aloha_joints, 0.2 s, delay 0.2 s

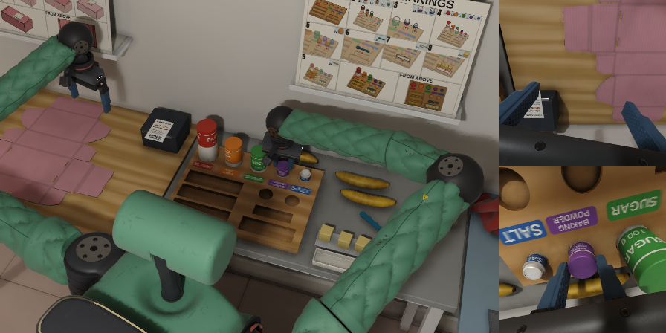R joints 114 18 -110 107 97 -69 73, 702 105 68, 20 4 -98, -23 97 0, 35. L joints 83 95 -53 118 105 -115 27, 481 617 243, 0 0 -100, 0 100 0, 110. Torso joints 460. Camera -393 -442 1359, 58 35 -73, 52 -85 1
[1.441, 1.650, -0.927, 2.061, 1.833, -2.014, 0.473, 1.00, 1.990, 0.321, -1.914, 1.875, 1.695, -1.207, 1.276, 0.32, 0.460]

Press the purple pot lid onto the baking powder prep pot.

[1.443, 1.651, -0.926, 2.063, 1.834, -2.015, 0.474, 1.00, 1.992, 0.321, -1.911, 1.875, 1.697, -1.210, 1.275, 0.23, 0.460]
